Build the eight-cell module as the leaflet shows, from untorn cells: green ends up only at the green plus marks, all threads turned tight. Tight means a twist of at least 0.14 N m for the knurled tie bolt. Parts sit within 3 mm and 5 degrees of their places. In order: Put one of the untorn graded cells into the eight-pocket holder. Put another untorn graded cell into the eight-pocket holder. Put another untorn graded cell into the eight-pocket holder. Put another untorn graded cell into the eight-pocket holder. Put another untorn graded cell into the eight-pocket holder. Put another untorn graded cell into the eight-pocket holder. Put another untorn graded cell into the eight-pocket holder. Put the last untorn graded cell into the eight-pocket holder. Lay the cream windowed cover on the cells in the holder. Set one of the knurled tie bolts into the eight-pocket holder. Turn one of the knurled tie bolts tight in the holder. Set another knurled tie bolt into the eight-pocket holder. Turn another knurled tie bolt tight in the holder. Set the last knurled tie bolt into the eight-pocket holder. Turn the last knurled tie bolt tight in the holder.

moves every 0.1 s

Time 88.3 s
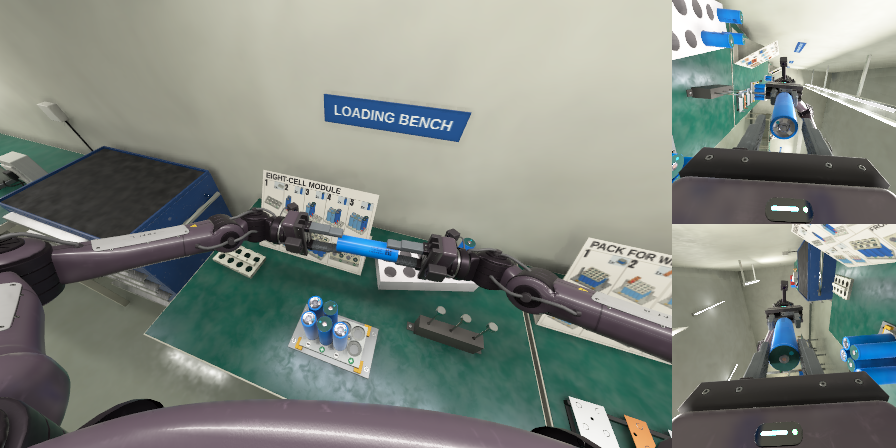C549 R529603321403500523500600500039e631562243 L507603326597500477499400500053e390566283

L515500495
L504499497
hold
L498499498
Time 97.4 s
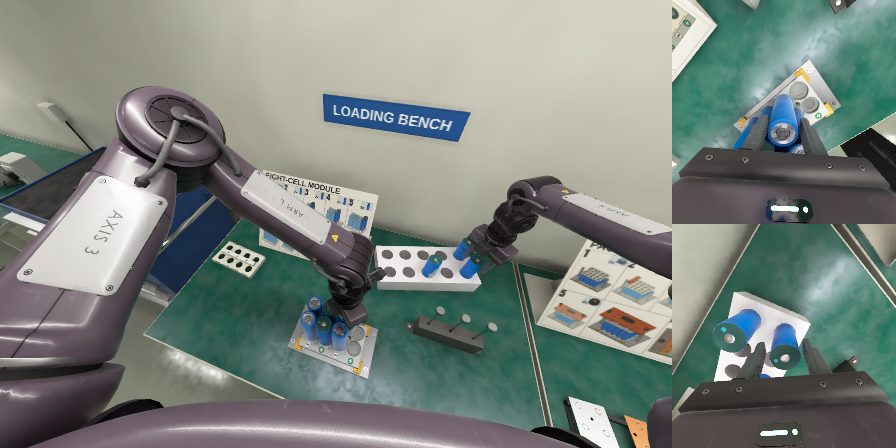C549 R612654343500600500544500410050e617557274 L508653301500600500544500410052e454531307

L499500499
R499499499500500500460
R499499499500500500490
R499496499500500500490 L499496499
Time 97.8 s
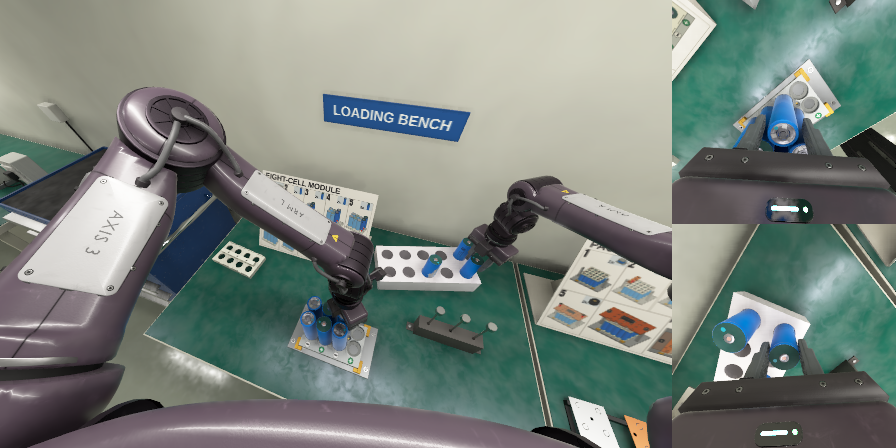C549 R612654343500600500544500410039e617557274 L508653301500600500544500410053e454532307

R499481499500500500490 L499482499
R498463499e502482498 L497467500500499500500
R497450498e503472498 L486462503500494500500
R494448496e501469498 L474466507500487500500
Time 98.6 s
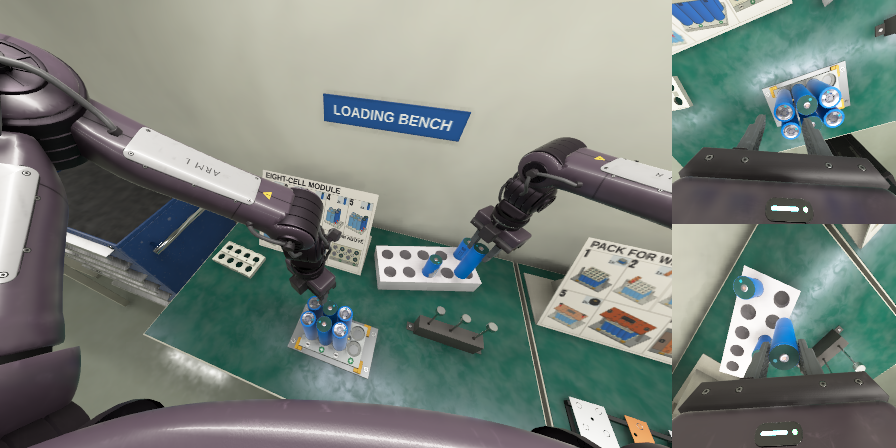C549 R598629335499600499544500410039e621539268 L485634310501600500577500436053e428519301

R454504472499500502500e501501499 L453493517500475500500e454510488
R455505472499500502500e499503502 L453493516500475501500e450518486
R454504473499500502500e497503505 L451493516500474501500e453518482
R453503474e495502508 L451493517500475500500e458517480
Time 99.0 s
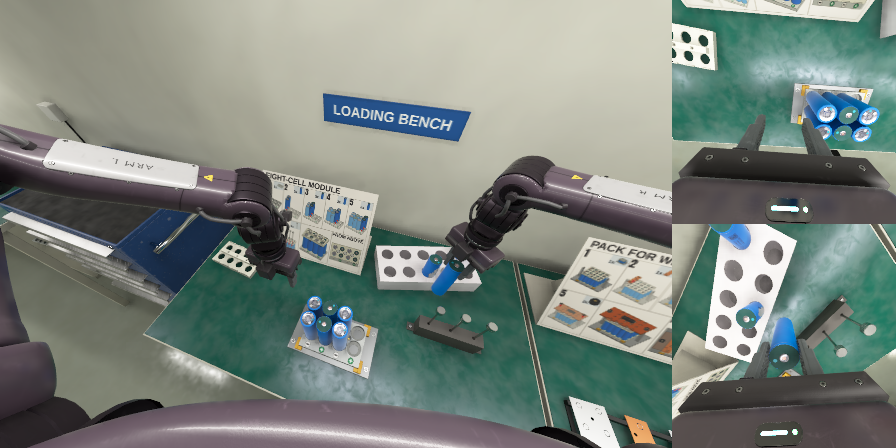C549 R578632323497600498544500410039e622540267 L464631318500600500596500471053e406524294

R453503473499500502500e494502511 L451493517500475500500e464518479
R454503473e492502513 L451493517500475501500e470512479
R454503473499500502500e489502516 L452493517500475501500e477507480
R455504473e487502519 L454492516500476500500e482503481
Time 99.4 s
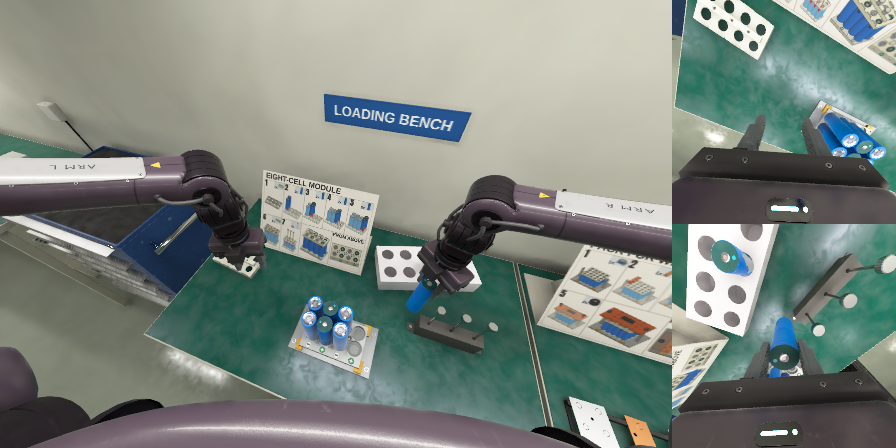C549 R558634312495600497544500410039e619541272 L443628326500600500600500509053e392530283

R455504473499500502500e484503522 L460493514500478500500e487503485
R455504473e480503524 L468495511501482501500
R456504473499500502500e477503525 L482497506501491501500
R456504474 L494498501
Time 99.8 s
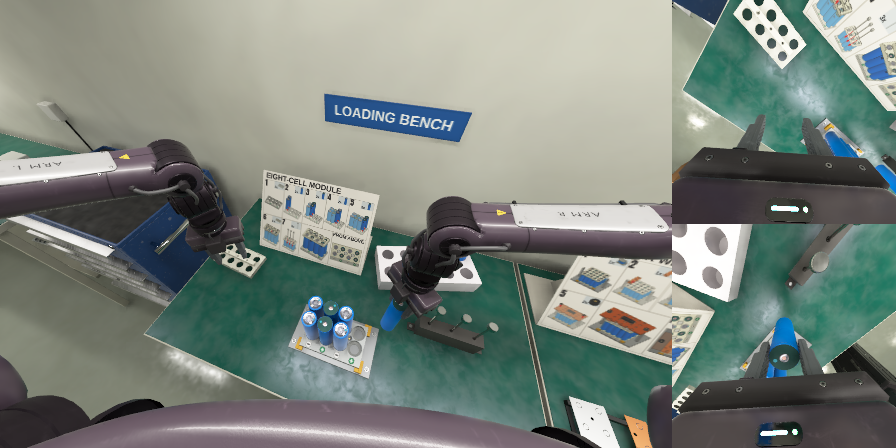C549 R541637302493600496544500410039e611543282 L432627330500600500596500529053e387531277

R456505474499500502500 L500499499500500500500
R459508474
R465512479
R474514485500500501500
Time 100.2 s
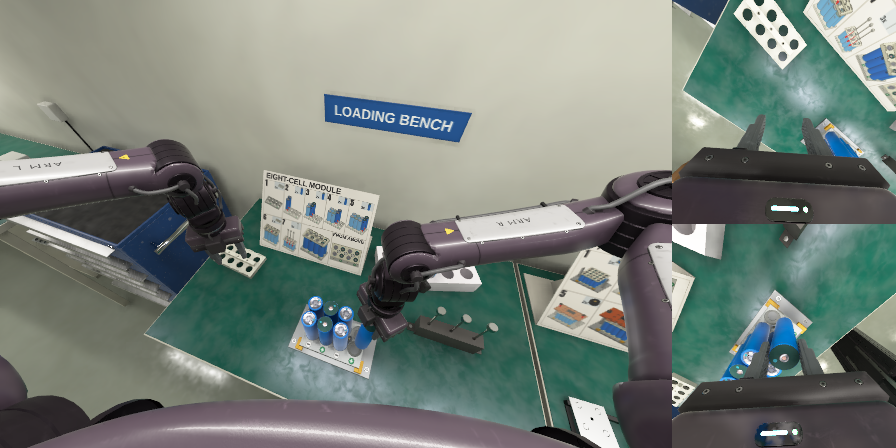C549 R523642292492600496544500410039e597547294 L432627330500600500596500529053e387532277

R486508492
hold
hold
hold
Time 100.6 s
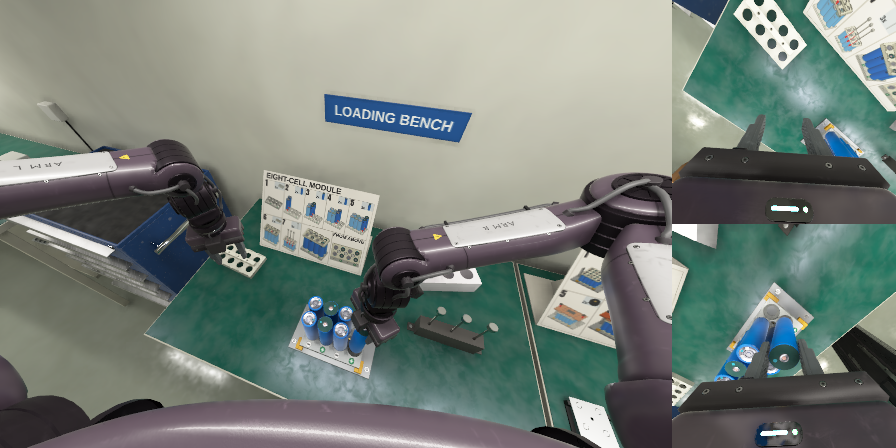C549 R519644290491599496544500410039e594550296 L432627330500600500596500529053e387532277

hold
hold
hold
hold
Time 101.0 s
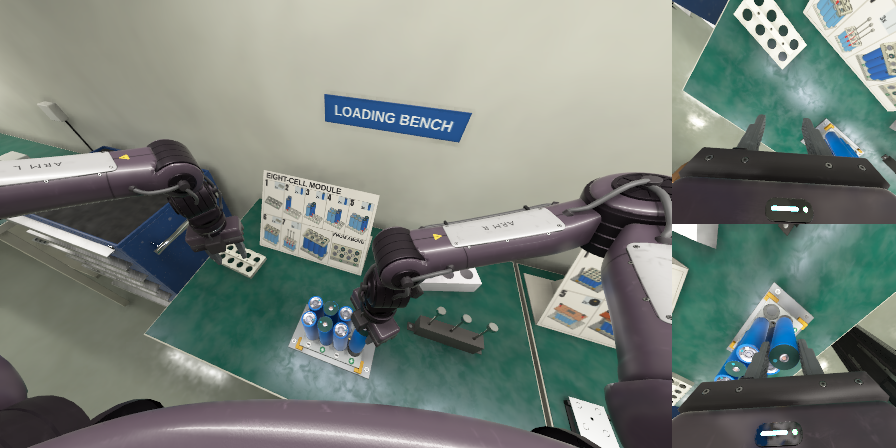C549 R519644290491600496544500410039e594550296 L432627330500600500596500529053e387532277

hold
R503500499 L503499498
R504500499
L502499499
hold
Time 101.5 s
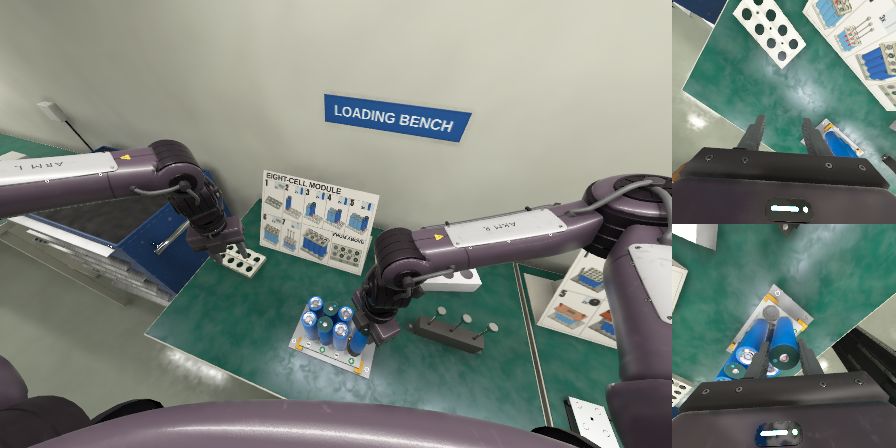C549 R520644290491599496544500410039e594550296 L432627330500600500596500529053e387531277

hold
R500499498
R498503497
R497508496e494502504
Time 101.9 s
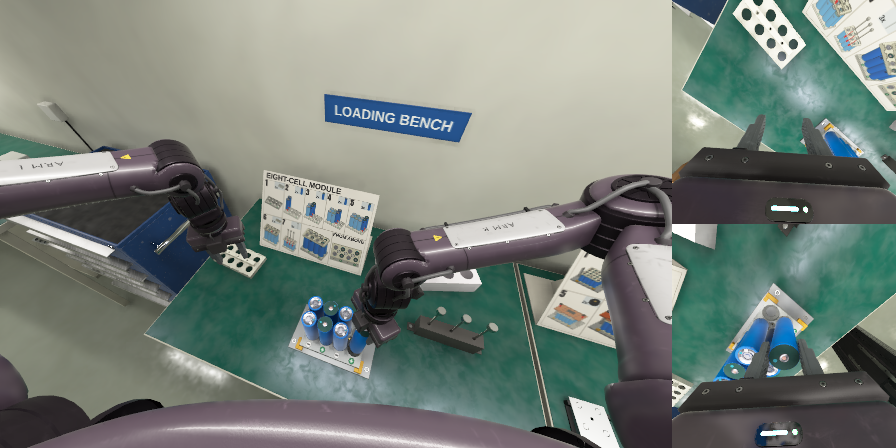C549 R519645290491600496544500410039e594550296 L433627330500600500596500529053e387531278

R497510497
R497508498500499501500
R499505498
R501502499500500500500
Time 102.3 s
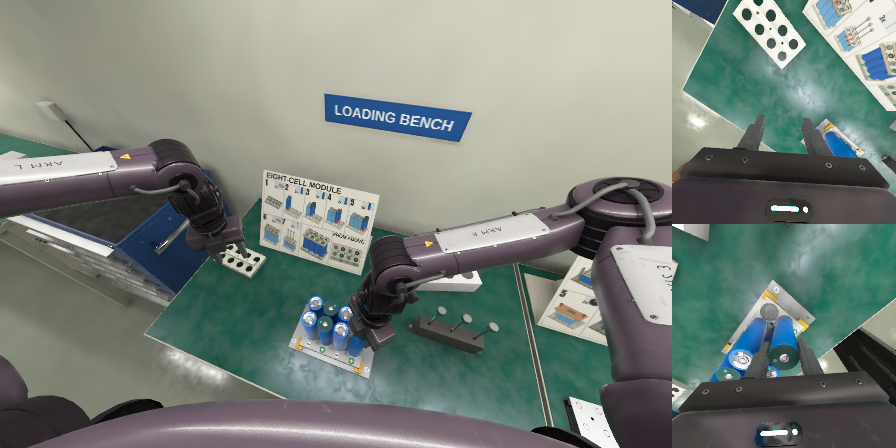C549 R518649289491599495545500410039e592552297 L433627330500600500596500529053e387531277

R502501499
R503500500
R504500500
R504500500
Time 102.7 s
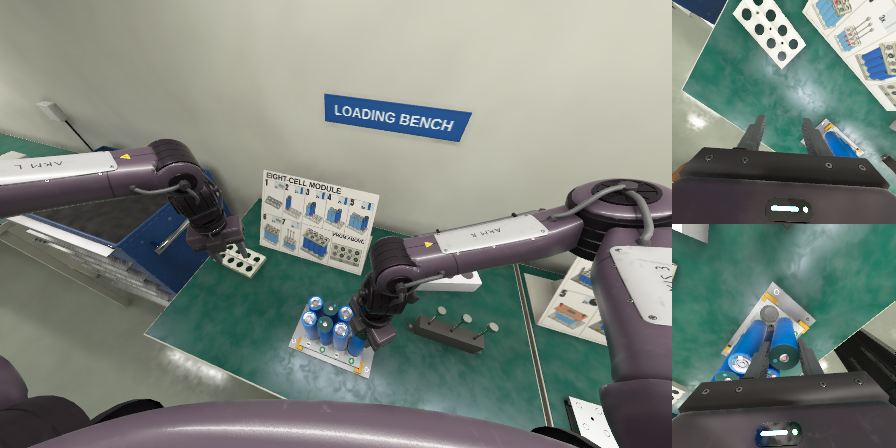C549 R519650289491599495544500410039e593553297 L433627330500600500596500529053e387531277

R501501499501500498500
R498502498502500496500
R496503497503500495500
R495502496503500495500
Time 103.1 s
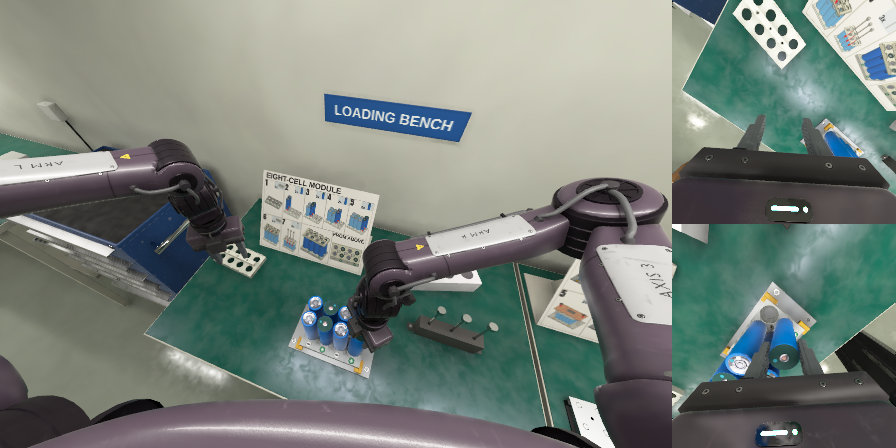C549 R517652289495600497544500410039e588553299 L433627330500600500596500529053e387531278

R496502496503500495500
R498501497
R499500498501500499500
R500500498500500500500
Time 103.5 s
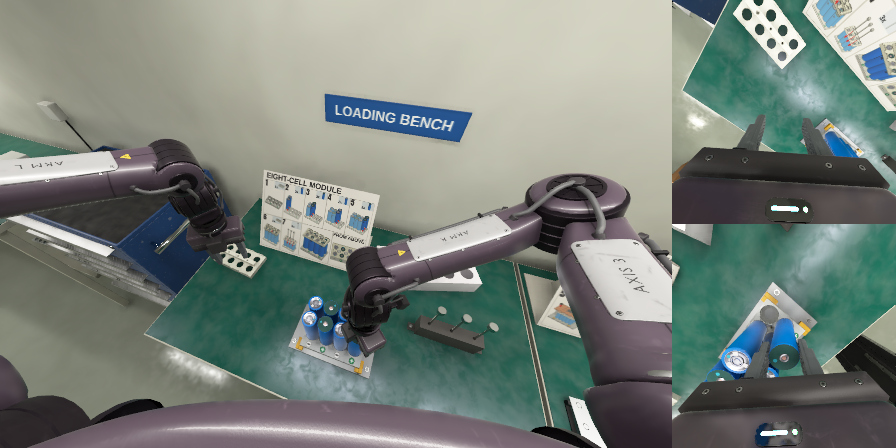C549 R516653288500600501544500410039e582554301 L433627330500600500596500529053e387531278

hold
hold
R501501498500500500513
hold
hold
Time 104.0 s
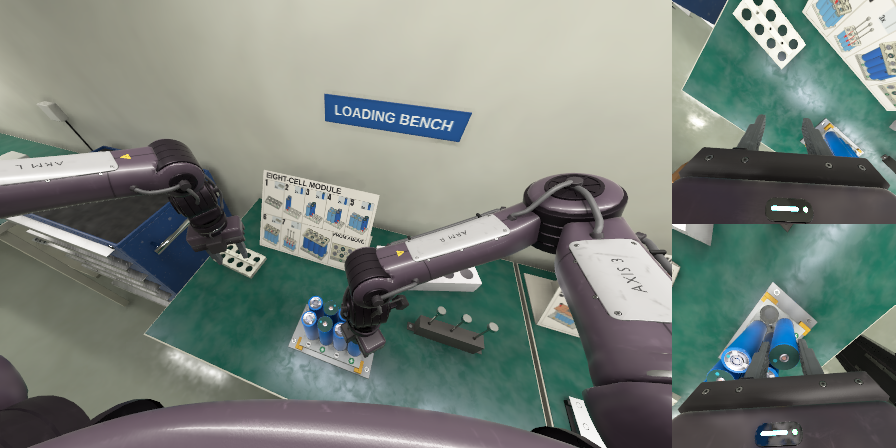C549 R516653288500600501544500410039e581554301 L433627330500600500596500529053e387531278

R501501499
hold
hold
R501497498
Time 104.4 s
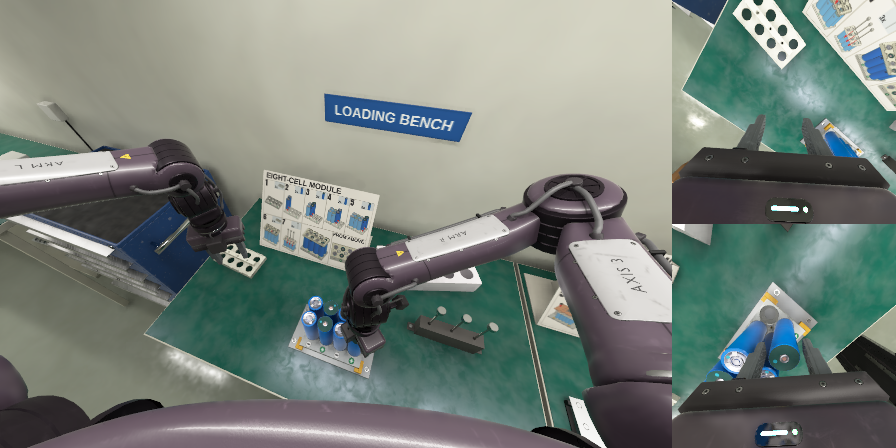C549 R516653288500600500544500410052e581554301 L433627330500600500596500529053e387531278

R501482498
R503466501e505471498 Le501500502
R513464508500502500500e515461494
R526472516500504500500e528470486
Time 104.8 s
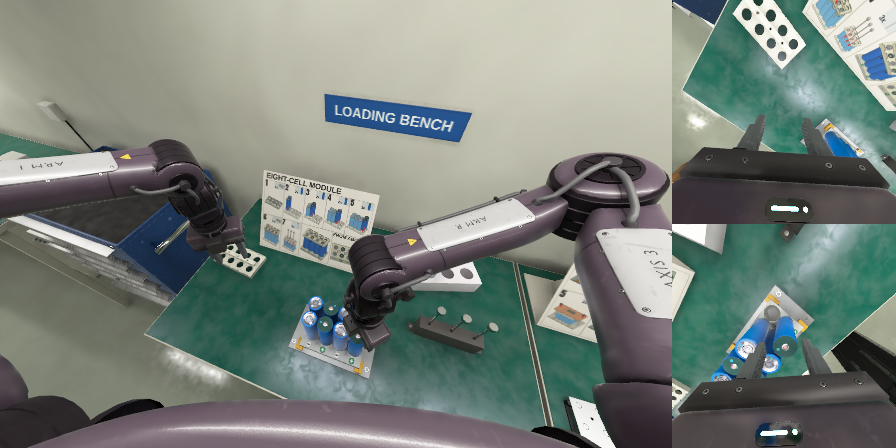C549 R518642290500600501543501410052e585544300 L433627330500600500596500529053e387532278

R536486524499505500500
R542497529499506500500
R544501531500507500500
R543502530500507500500 L501500499
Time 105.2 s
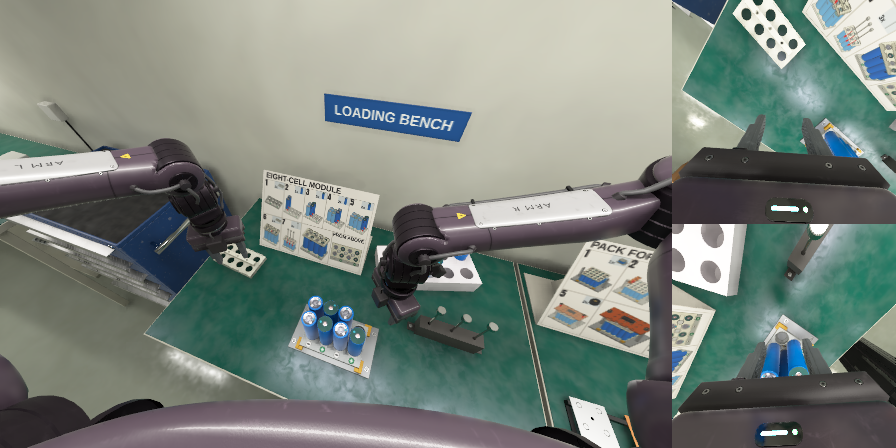C549 R535638302500600500535500406052e601540290 L433626330500600500596500529053e387531278

R542501530500506500500
R542501530501506500500e521498481
R543501530501507499500e517498484
R543501530500507499500e514501487
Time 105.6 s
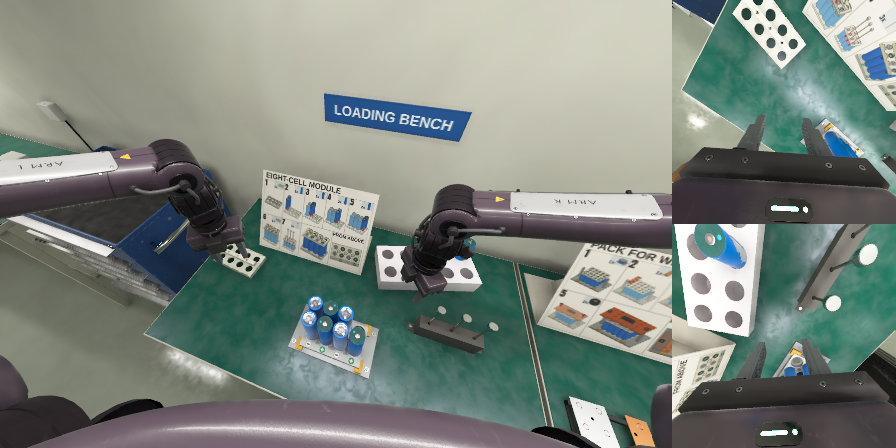C549 R553639316500600500525500403052e612540282 L433627330500600500596500529053e387532278

R543502530500507500500e510502490
R543502530500507500500e508503492
R543501530501506500500e505505495
R543501530501506499500
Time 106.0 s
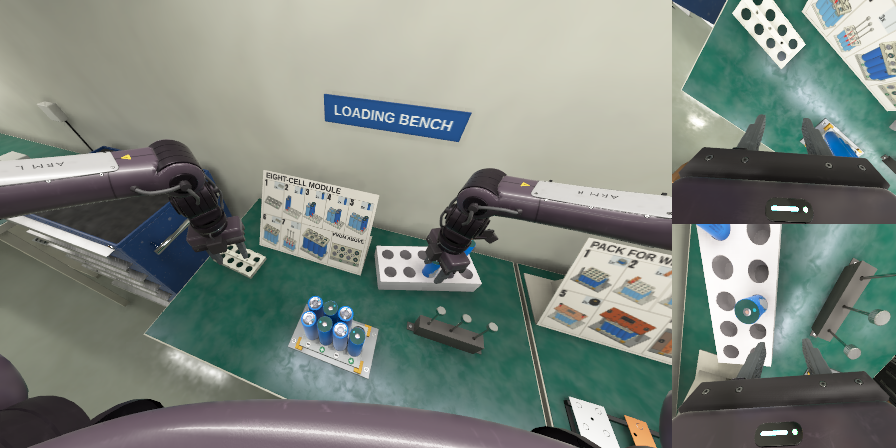C549 R572640330499600500515500401052e616541277 L433627330500600500596500529053e387532278

R543501530500507499500
R542501530500507500500
R542501530501506500500
R542501530501506499500
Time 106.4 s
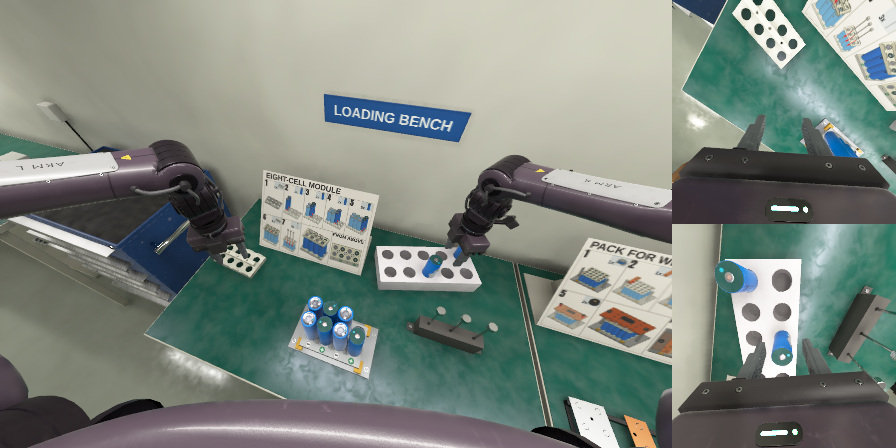C549 R591641344499600500505500400052e614543279 L433627330500600500596500529053e387532277

R542501530501507499500
R541501530501507500500
R536501526500506500500
R529500520500504499500
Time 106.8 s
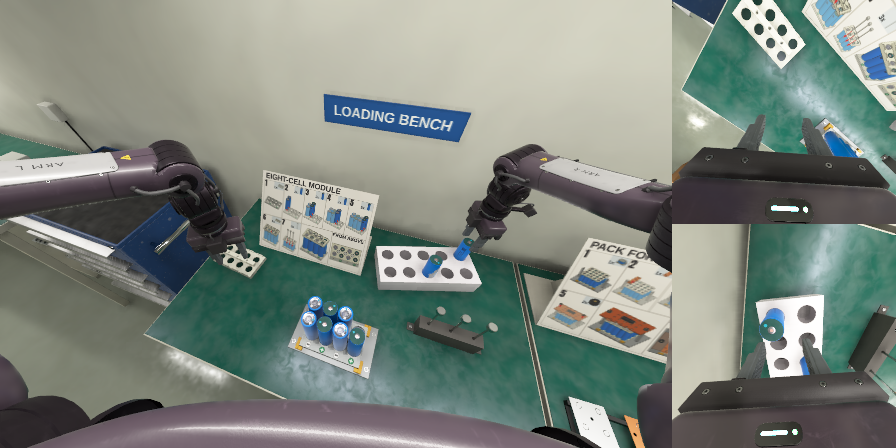C549 R609642357499600499495499400052e606546287 L432627330500600500596500529053e386532277

R516499511501502499500
hold
hold
hold
